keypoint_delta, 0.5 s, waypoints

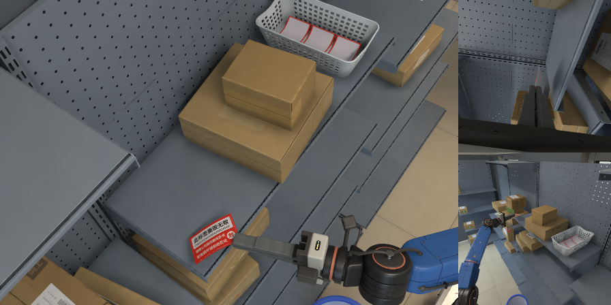R -80 948 403, -95 3 30, 3 100 -2, 2. Camera 2279, -9 84 54, 99 11 0

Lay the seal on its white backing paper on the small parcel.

R504490510504503511503494511
